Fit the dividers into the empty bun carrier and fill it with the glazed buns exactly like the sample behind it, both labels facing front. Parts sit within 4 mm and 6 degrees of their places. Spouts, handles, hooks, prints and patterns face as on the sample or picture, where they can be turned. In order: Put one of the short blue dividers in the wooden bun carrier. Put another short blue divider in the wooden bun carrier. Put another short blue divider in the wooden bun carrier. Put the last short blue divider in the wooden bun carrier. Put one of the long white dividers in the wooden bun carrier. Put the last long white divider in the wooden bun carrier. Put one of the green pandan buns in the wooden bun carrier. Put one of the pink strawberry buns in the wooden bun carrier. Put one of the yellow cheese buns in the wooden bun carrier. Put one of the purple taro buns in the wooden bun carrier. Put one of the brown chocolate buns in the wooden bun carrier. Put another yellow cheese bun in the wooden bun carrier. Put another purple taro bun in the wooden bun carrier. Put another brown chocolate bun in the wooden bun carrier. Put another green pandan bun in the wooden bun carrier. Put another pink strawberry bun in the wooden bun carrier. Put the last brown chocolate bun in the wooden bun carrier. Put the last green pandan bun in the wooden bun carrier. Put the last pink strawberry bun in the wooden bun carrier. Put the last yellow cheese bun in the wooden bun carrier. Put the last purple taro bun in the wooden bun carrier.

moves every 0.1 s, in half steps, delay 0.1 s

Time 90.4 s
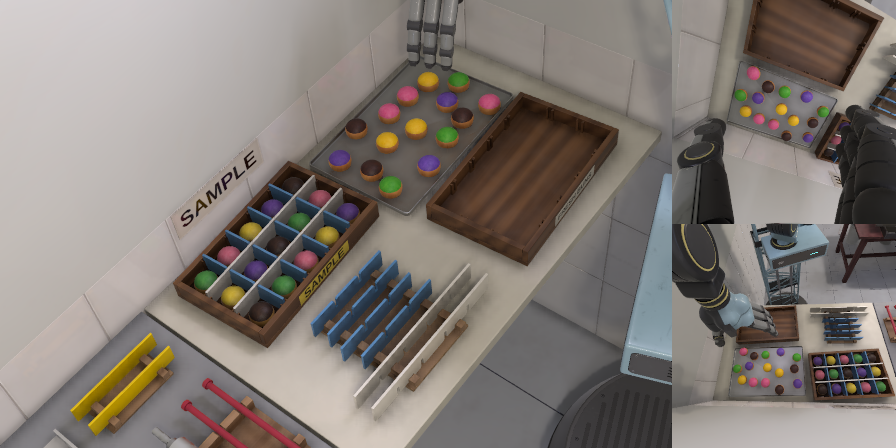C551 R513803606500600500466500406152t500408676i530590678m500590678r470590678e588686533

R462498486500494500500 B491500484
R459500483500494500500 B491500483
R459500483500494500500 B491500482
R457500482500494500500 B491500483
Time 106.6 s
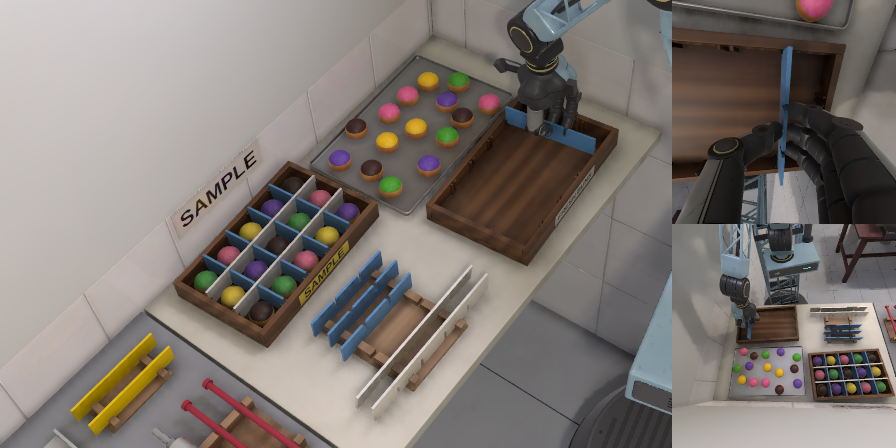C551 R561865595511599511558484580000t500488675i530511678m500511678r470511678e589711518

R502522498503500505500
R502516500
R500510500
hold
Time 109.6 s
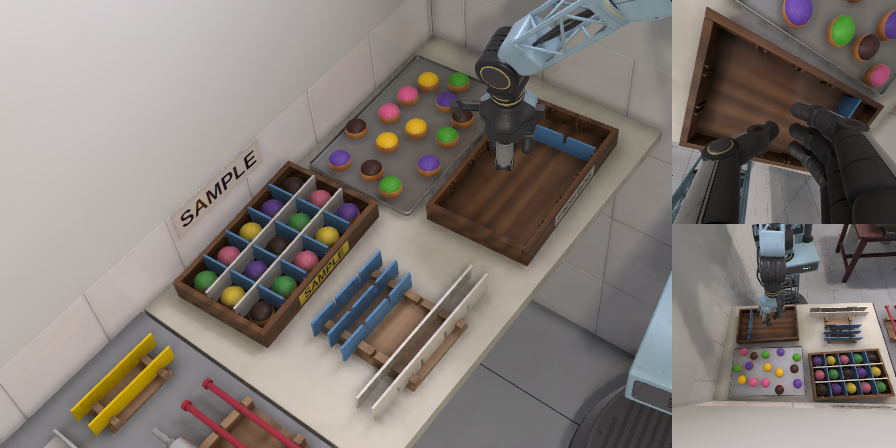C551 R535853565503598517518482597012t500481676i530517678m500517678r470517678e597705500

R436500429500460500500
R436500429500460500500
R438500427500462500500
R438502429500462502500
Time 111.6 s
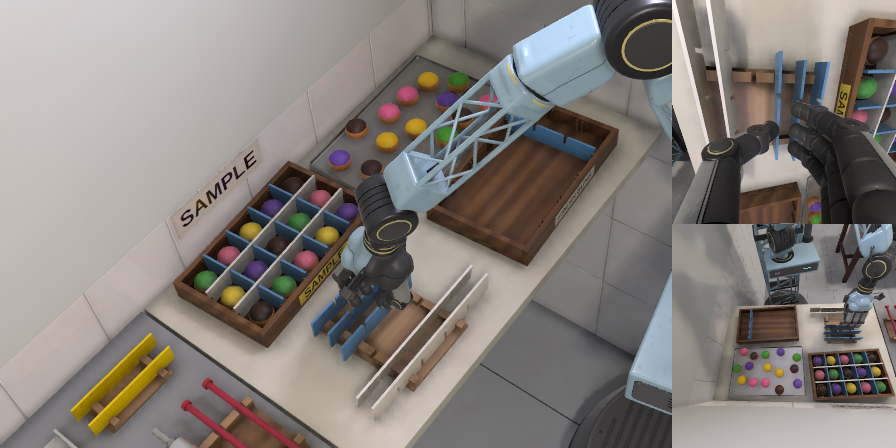C551 R472856494484598514424479562012t500481676i530517678m500517678r470517678e571713490

hold
hold
hold
R502514502
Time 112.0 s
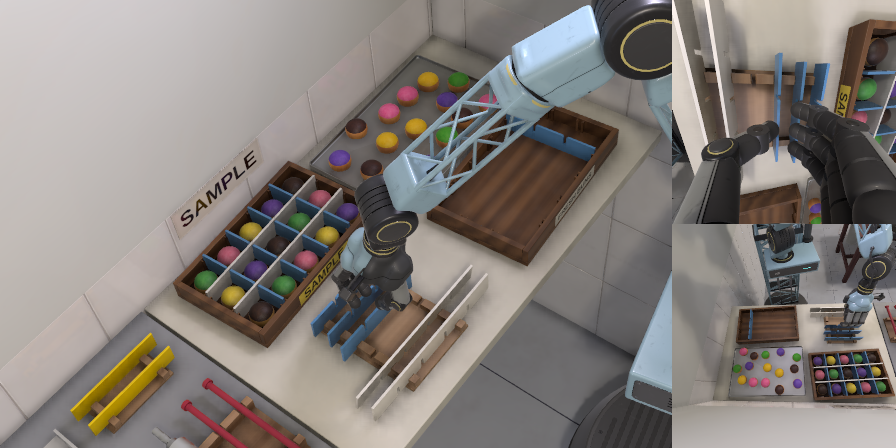C551 R472856494484598513424479562012t500481676i530517678m500517678r470517678e571713490

R502528502
R500542500
R500546498
R502542500
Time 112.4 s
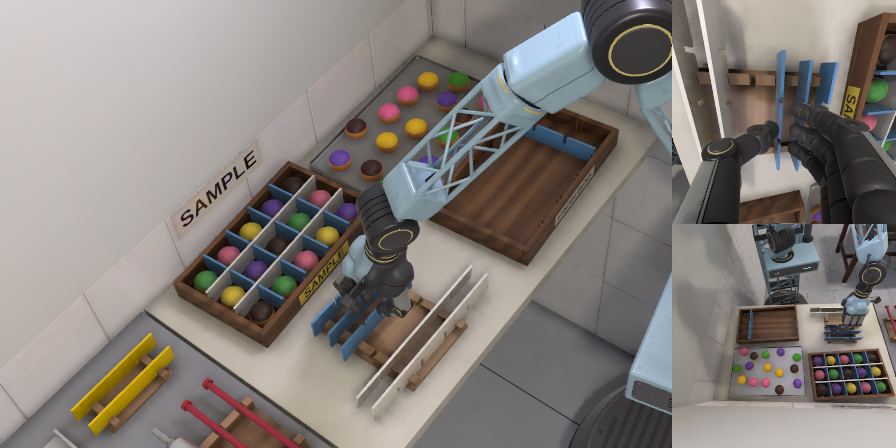C551 R472864494484598513424479562012t500481676i530517678m500517678r470517678e566716490

R500530502
R502514500
hold
R500500500
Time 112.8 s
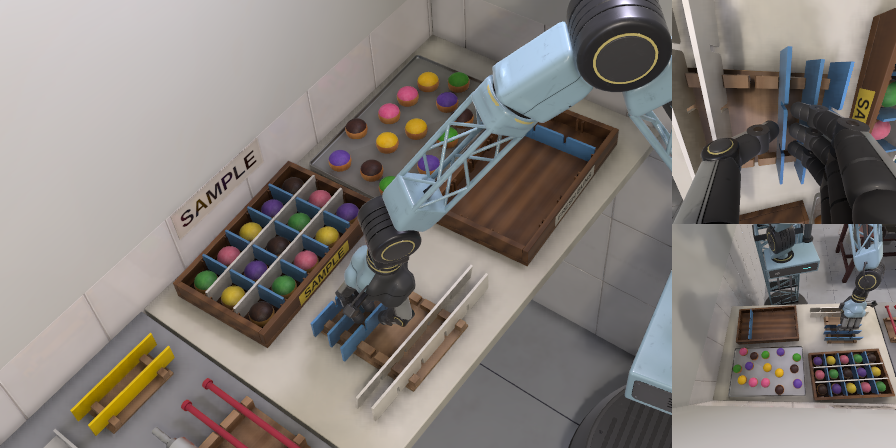C551 R473868494484598513424479562012t500481676i530517678m500517678r470517678e563717490

hold
Rt500502500i500498500m500499500r500498500
Rt500505500i500495500m500495500r500495500
R502502500
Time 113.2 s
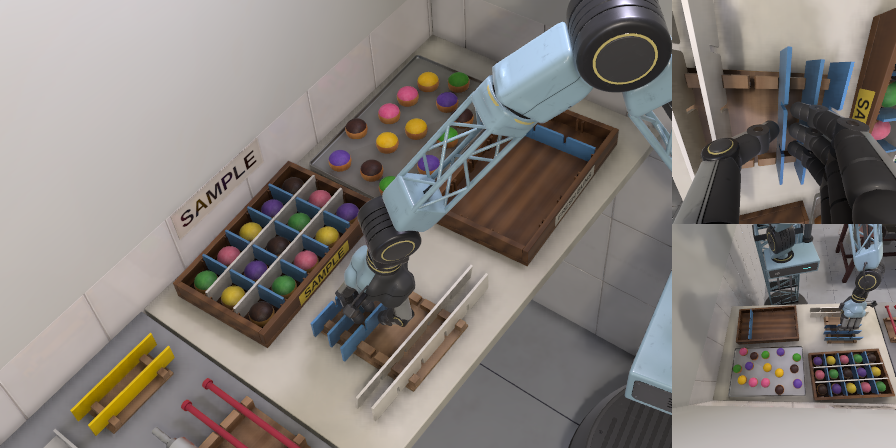C551 R472869494484598513424479562010t500483676i530516678m500516678r470516678e563717490

Rt500505500i500495500m500495500r500495500
Rt500505500i500495500m500495500r500495500
Rt500501500i500495500m500495500r500495500
Rt500502500i500499500m500499500r500499500
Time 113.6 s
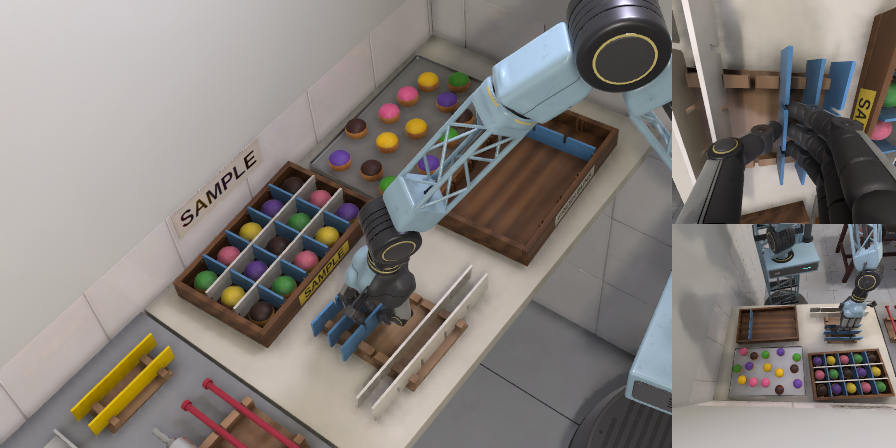C551 R473869494484598513424479562002t500486677i530511679m500511679r470511679e563717490

Rt500507496i500498498m500498498r500498498
R500498500t500513494i500496497m500496497r500496497
R500484500t500516493i500493497m500493497r500493497
R500462500i500493497
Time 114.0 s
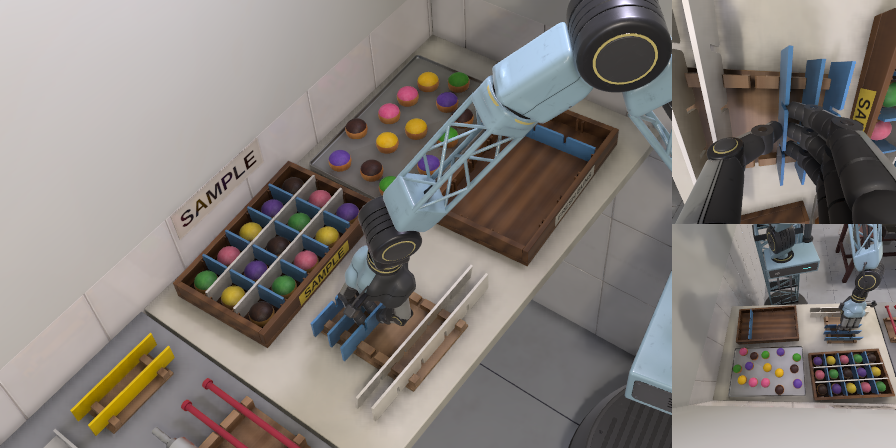C551 R472868494484598513424479562000t500487675i530511678m500511678r470511678e564717490

R501434504t500513494
R508416512m500493497r500493497
R531424536500506498500
R555446559498512498500
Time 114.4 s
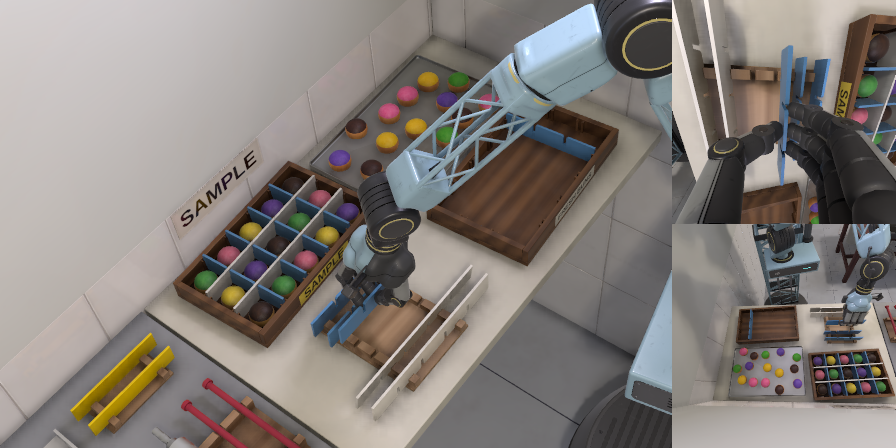C551 R475852497484598514425479563000t500488676i530511678m500511678r470511678e575711490

R562472571498524498500
R563490569500534498500
R560500564500538498500
R560502564500538498500
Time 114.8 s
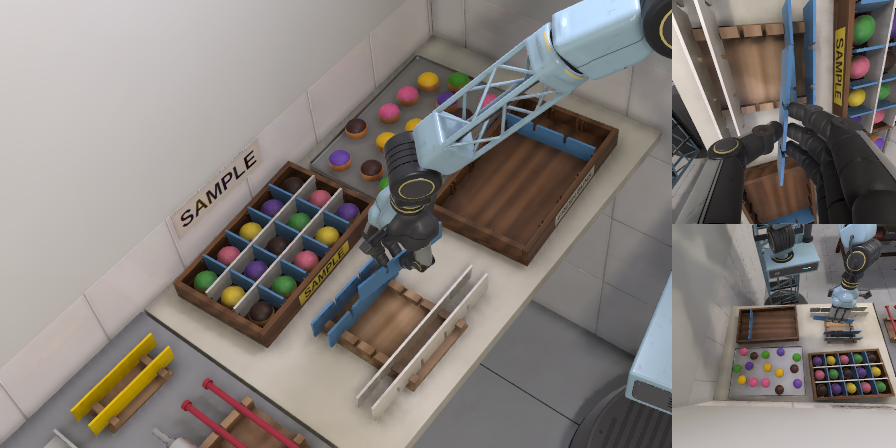C551 R488849512488598516441480578000t500488676i530511678m500511678r470511678e585707491

R561500567500540498500
R560500564501540496500
R558500564501538496500
R555500565500538498500
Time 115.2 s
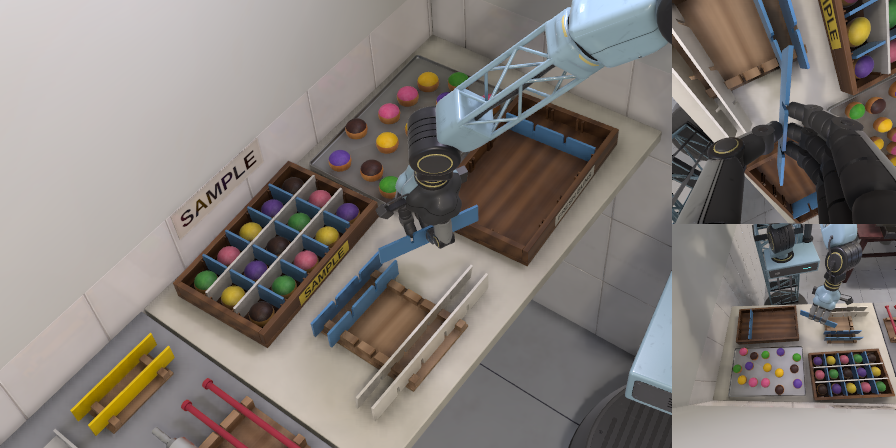C551 R501849526494598518465481592000t500488676i530511678m500511678r470511678e590706492

R559502566500538498500
R560502564500538498500
R558500564500540498500
R558500564498540498500
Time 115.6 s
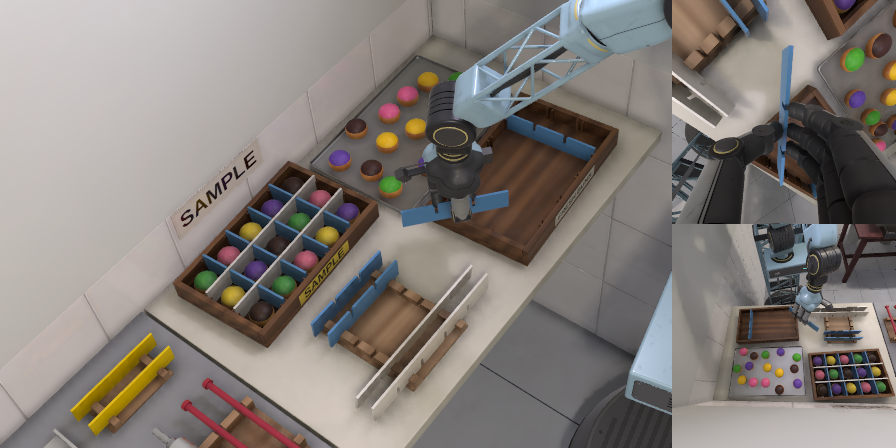C551 R514849540501598519493482598000t500488676i530511678m500511678r470511678e593705494

R558500564498538498500
R558500564500538498500
R558500564500538498500
R557502566498538498500
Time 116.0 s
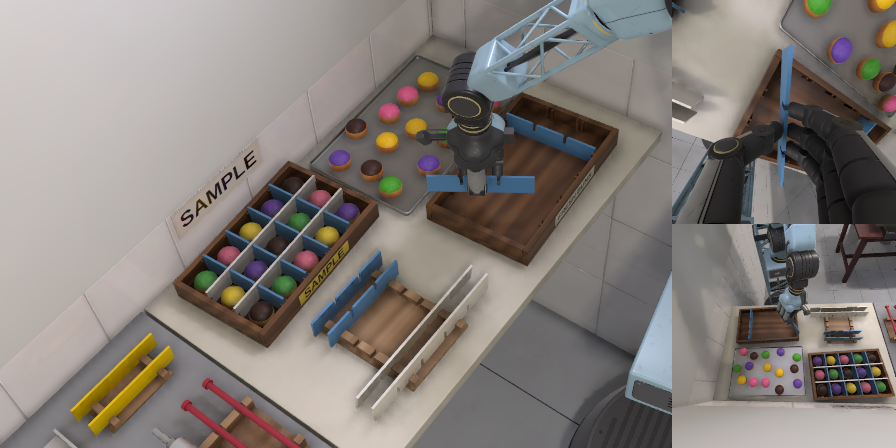C551 R526850554507598516521483596000t500488676i530511678m500511678r470511678e595705497

R557502566498538498500
R559502566500538498500
R561502569500538498500
R563504569500536498500
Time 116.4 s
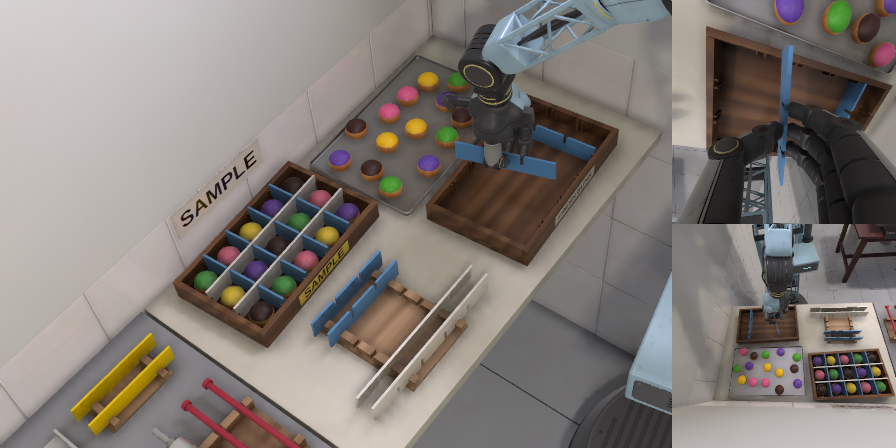C551 R539850569512599512547484587000t500488676i530511678m500511678r470511678e594706501

R562512571500524498500
R560520564500512500500
R540526544500506500500
R518528518
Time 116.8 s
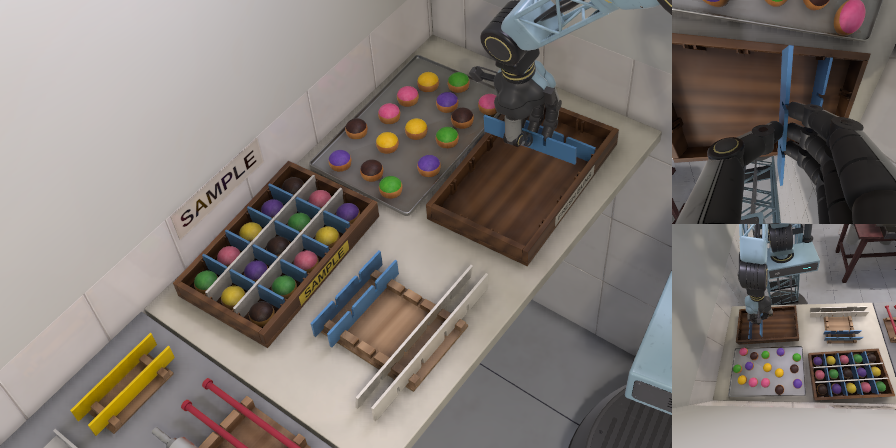C551 R551854582513599510558484580000t500488676i530511678m500511678r470511678e592707507

R503520503
R500510500
hold
hold
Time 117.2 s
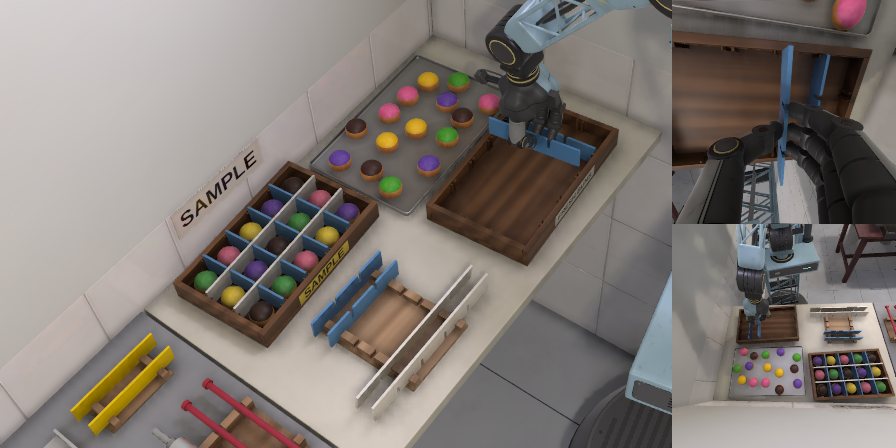C551 R551857582514599510558484580000t500488676i530511678m500511678r470511678e591708508

hold
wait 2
R501502496
R499506494
R499508496
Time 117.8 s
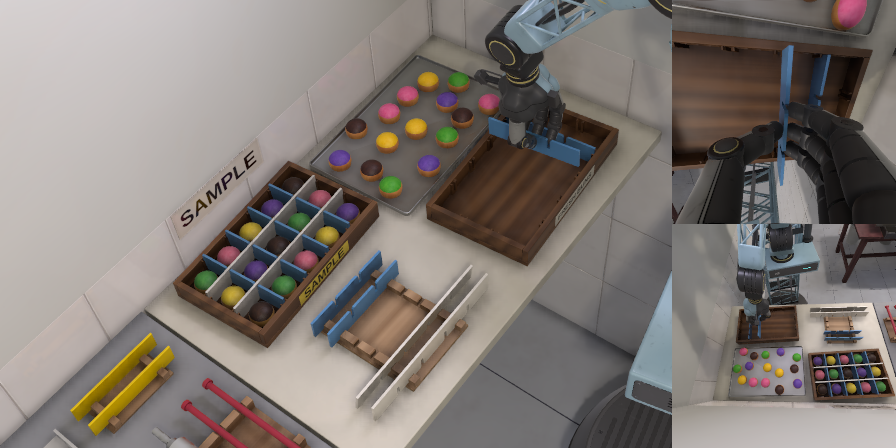C551 R551857582514599510558484580000t500488676i530511678m500511678r470511678e590708508

R500510498
R500510500
R500510500
R498508502
